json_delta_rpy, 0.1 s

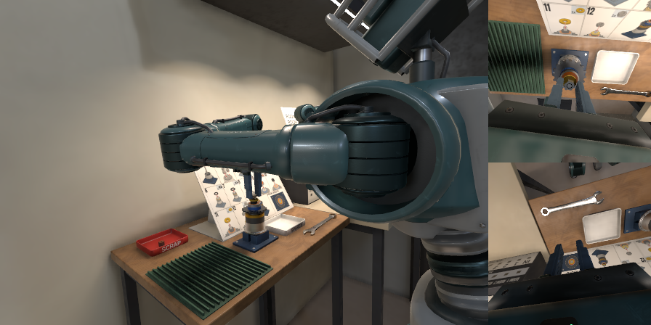R 408 -242 1070, 0 -1 -100, -1 100 -1, 26. L 442 16 1036, 0 0 -100, -14 -99 1, 24. Base. Camera -59 558 1227, 70 -71 -13, -72 -70 -6

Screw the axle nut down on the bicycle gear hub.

{"left": {"rotation": {"roll": 0.0, "pitch": 0.0, "yaw": 12.4}}}
